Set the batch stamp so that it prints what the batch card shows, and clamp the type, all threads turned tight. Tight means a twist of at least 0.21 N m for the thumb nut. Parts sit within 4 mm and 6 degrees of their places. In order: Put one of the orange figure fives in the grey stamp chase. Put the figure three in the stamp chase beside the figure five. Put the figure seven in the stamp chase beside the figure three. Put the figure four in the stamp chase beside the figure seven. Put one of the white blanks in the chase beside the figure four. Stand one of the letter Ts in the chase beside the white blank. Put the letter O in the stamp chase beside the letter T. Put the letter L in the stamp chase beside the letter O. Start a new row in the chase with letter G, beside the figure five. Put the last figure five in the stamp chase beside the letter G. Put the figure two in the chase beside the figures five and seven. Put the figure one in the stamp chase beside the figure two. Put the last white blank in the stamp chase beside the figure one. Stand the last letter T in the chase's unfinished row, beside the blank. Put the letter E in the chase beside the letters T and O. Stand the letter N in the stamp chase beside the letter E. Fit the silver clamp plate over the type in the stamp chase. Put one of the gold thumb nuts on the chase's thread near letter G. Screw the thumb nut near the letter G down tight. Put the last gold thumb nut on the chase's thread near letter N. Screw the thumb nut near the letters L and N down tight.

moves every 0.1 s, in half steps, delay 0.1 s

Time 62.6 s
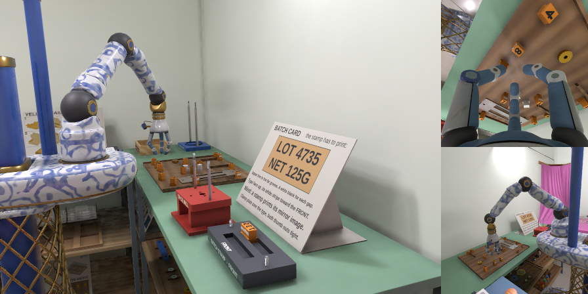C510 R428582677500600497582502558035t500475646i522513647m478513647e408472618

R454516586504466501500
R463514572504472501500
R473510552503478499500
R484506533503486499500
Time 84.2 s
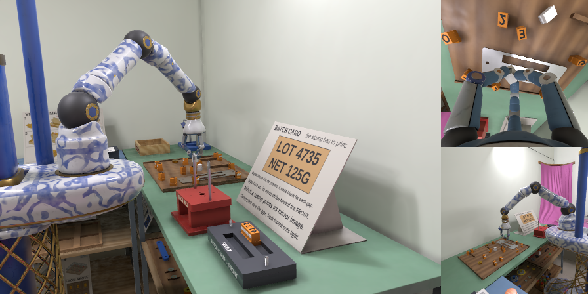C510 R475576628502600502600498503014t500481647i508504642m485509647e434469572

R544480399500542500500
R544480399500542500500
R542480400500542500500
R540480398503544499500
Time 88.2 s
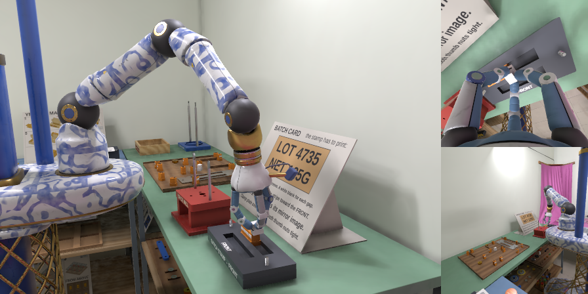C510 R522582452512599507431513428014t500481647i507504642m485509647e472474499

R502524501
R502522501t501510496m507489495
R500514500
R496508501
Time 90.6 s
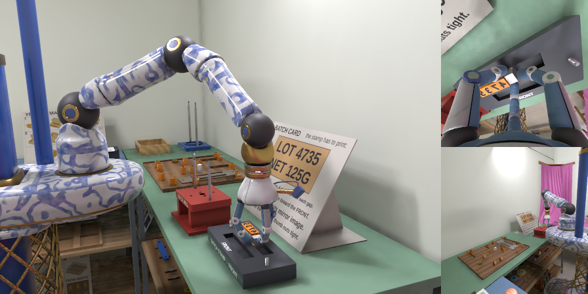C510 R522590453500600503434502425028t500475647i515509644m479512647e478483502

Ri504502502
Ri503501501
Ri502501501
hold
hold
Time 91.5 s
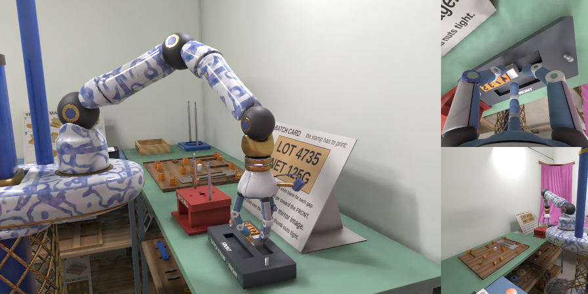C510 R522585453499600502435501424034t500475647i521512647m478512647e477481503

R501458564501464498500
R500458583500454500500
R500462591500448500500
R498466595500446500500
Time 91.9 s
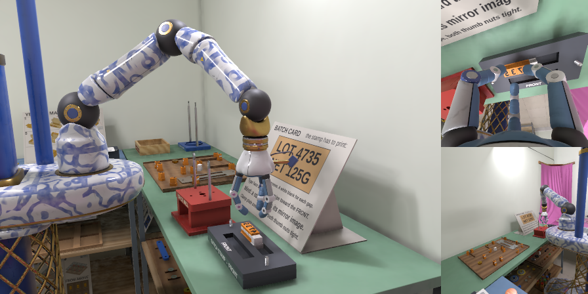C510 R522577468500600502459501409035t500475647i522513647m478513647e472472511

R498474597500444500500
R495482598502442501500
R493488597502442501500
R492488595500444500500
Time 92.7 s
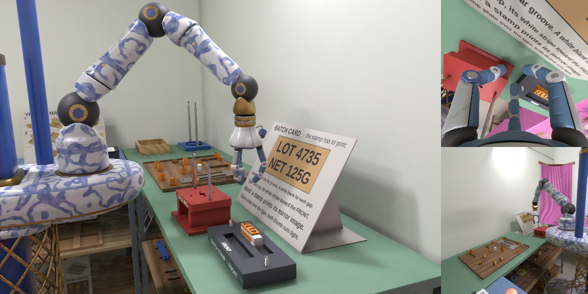C510 R519569510500600501543501410035t500475647i522513647m478513647e458458527

R474492591500442500500
R472496590500440500500
R469504589502440501500
R463512587501442503500
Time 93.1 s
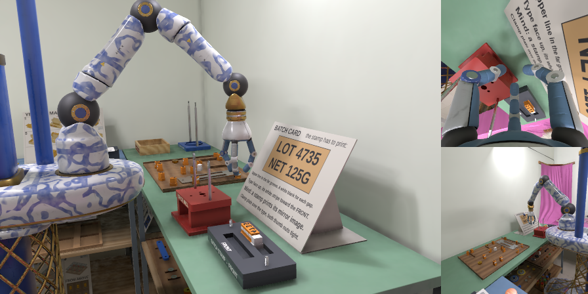C510 R512568532500600501581501442035t500475647i522513647m478513647e450453533

R459514585500442500500
R454516583500442500500
R450516580502442501500
R449516578502442501500
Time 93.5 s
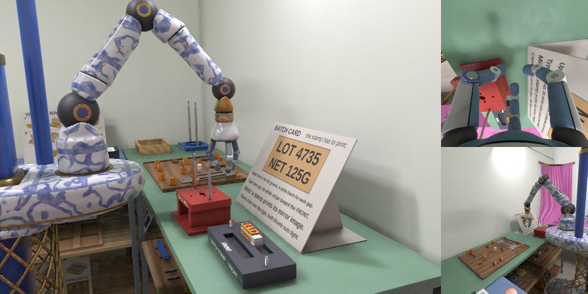C510 R503571548500600500597500477035t500475647i522513647m478513647e447452537

R444516576500442500500
R440516574500442500500
R439518572500442500500
R435518570502442501500
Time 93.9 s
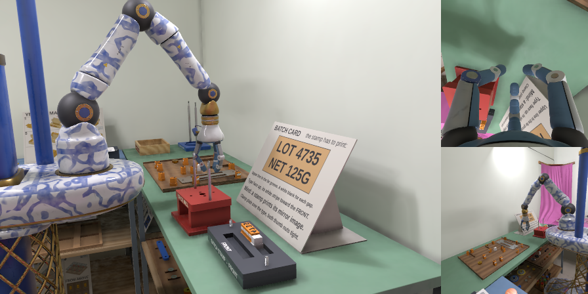C510 R489576567500600500597500526035t500475647i522513647m478513647e442451542

R433518570502442501500
R432516567500444500500
R429516564499444502500
R427516563501444503500
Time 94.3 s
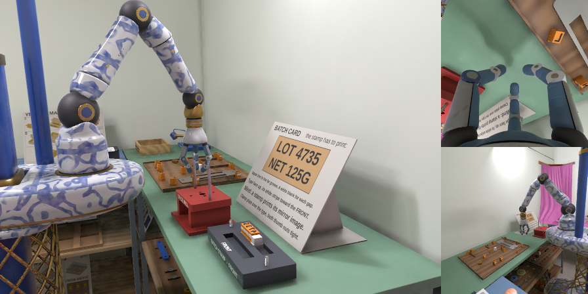C510 R474580582500600499576500564035t500475647i522513647m478513647e438452548

R427518563502446501500
R427518561500446500500
R434516555500452500500
R444512546500460500500
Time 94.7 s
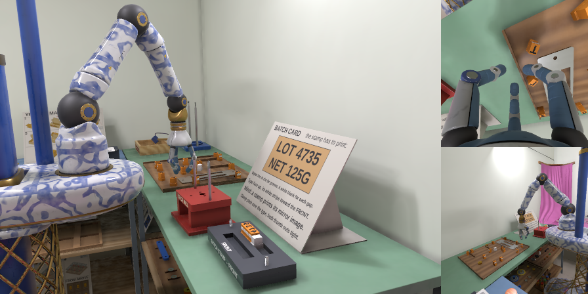C510 R459583595500600499546501589035t500475647i522513647m478513647e435454555

R459508532502470501500
R474504520501480503500
R488502509
R497500503500498500500
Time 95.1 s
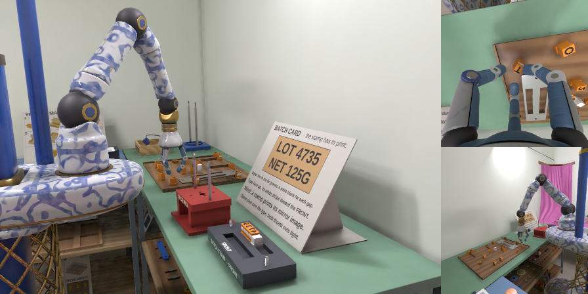C510 R452585600499600499531501595035t500475647i522513647m478513647e433455558

R500500500
hold
hold
hold
R503512499
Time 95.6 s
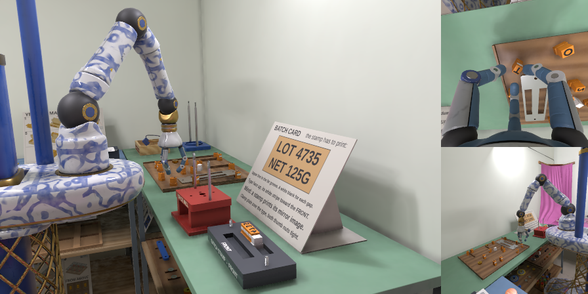C510 R452585600500600500531501595035t500475647i522513647m478513647e433455558

R503524499
R503530499
R502530501
R500528500
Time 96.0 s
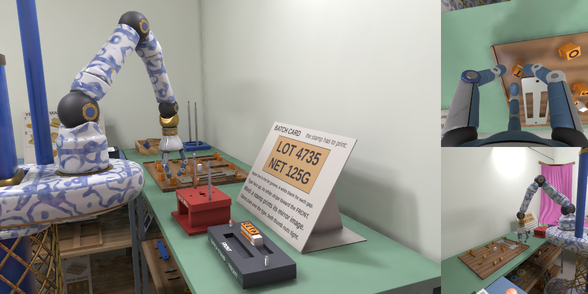C510 R453589600500600499531501595035t500475647i522513647m478513647e435458560

R500522500503498499500
R498512499
R500504500500500500500
R500500500
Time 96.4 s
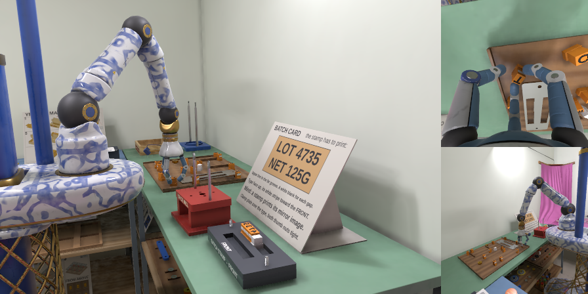C510 R453594600500600500530500595035t500475647i522513647m478513647e436461563

Rt500503500i497498500m503498500
Rt500509500i492495500m507496500
Rt500512500i489494500m511494500
Rt500512500i490494500m511494500
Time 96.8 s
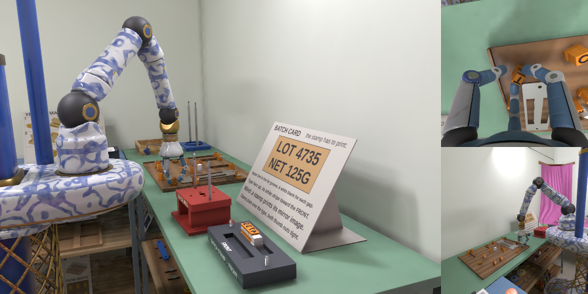C510 R453594600500600500530500595029t500478647i519511647m480512647e436461563

Rt500500499i497499498m503499498
Rt500500497i493498495m506498495
Rt500502496i489496492m510496492
Rm510496494
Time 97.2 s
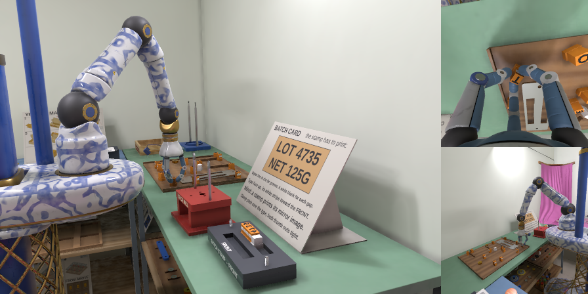C510 R453594600500600500530500595019t500485646i516507647m483508647e436461563

Rt500502499i490497495
hold
hold
hold
R500480500
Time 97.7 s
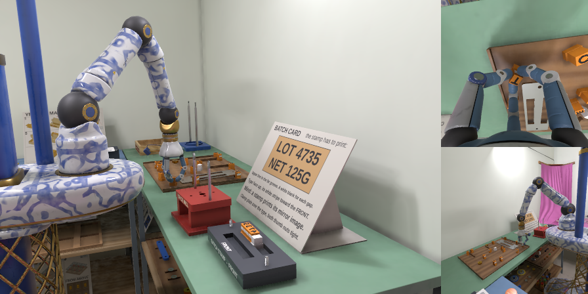C510 R453594600500600500530500595015t500488644i515505645m483506645e436461563

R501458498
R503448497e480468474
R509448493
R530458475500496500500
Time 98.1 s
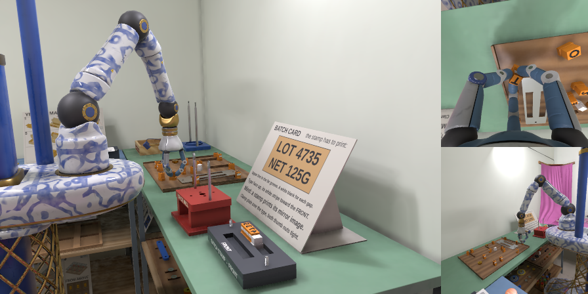C510 R453587599500600500530500595015t500488644i515505645m483506645e434456559

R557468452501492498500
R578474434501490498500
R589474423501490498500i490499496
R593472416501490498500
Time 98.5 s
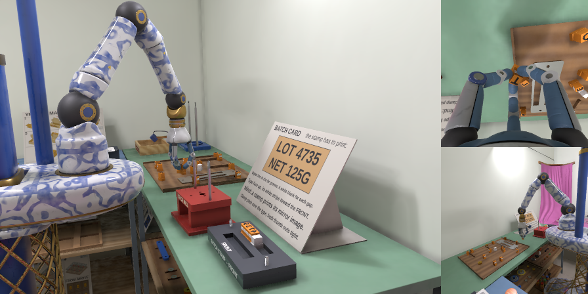C510 R464579590501600501525499597015t500488644i515505645m483506645e436451549

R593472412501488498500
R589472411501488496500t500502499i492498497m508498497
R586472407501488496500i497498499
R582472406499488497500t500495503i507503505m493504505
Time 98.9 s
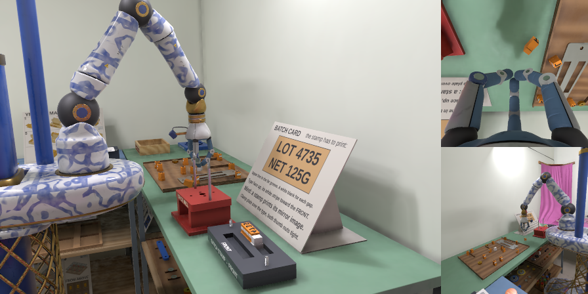C510 R486572569503600503516497599003t500489643i506504642m492504642e443448532

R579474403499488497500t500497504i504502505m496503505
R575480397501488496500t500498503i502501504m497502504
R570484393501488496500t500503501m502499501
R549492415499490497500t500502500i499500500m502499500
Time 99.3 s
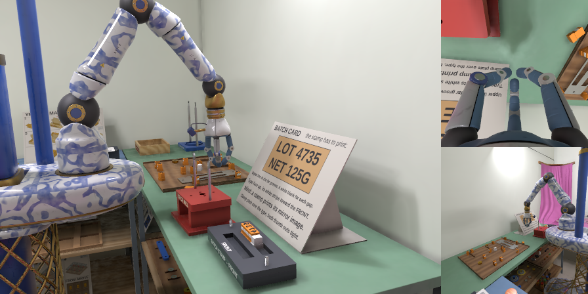C510 R503567547504600504506496600011t500486646i510506647m488507646e447449519

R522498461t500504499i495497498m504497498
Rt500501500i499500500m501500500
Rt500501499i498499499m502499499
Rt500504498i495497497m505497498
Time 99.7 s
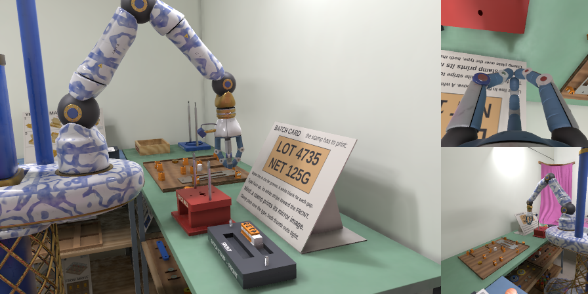C510 R508567539505600504503496600004t500489646i507504646m491505646e448449517

Rt500497501i504502501m498501501
R492500512500498500500t500491501i510506501m492505501
R481500525t500485501i515509501m487508501
R464502547499496502500t500483501i516509501m484509501
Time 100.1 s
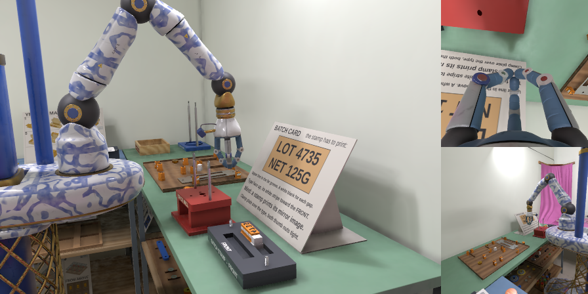C510 R507567540505600504503496600009t500487646i510506646m490506646e448449518

R449506567497492501500t500484500i515509500m485509500
R438518580497490501500m489506500
R434530585499490504500
R434540585499490504500
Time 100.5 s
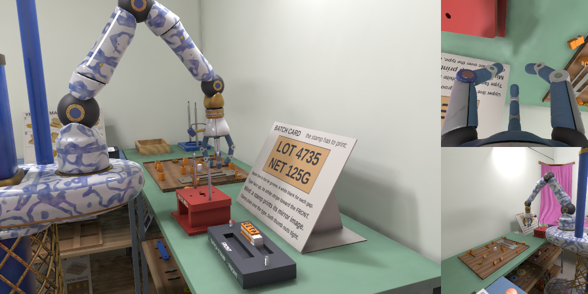C510 R495569556504600502497498600050t500467646i528516646m472516646e445448527

R435546583499490504500
R435548583499490502500
R437548582499490502500
R445546572499492502500
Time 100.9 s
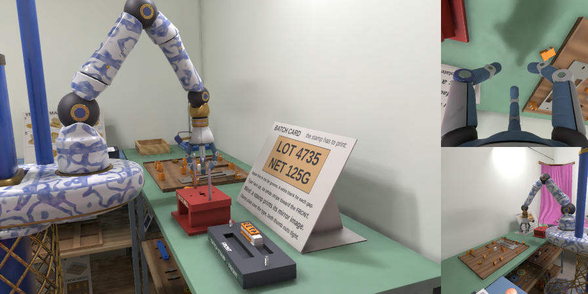C510 R483578572502600501490499600053t500466646i529517646m470517646e446451536

R456542559499494502500
R467534539499496502500
R478524526
R489512513502498501500
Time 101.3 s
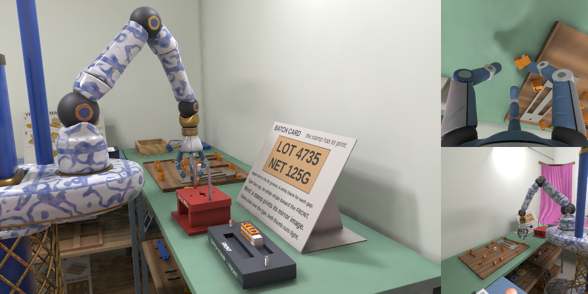C510 R473588584500600499485501599053t500466646i529517646m470517646e447457548

R497504503
hold
hold
R496516499
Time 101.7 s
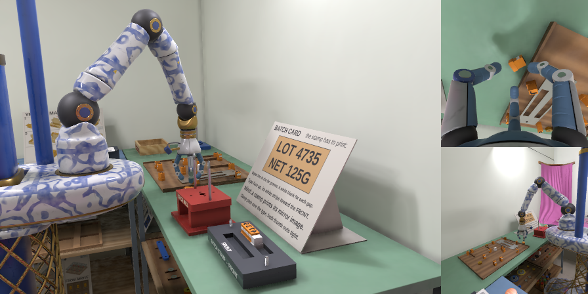C510 R471589586500600500485500599053t500466646i529517646m470517646e447458549

R495532496500498500500
R497538497
R499536497
R503528499
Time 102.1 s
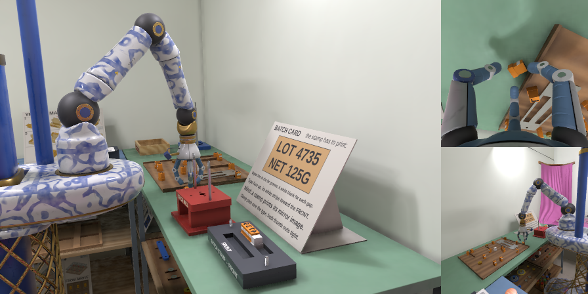C510 R471596586500600500484500599053t500466646i529517646m470517646e450463553

R510518497
R515508493
R520502490
R522500491
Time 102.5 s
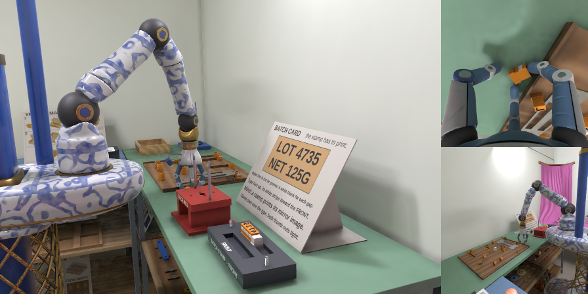C510 R473599585500600500484500599053t500466646i529517646m470517646e452465553

R520500492
hold
R503498499
hold
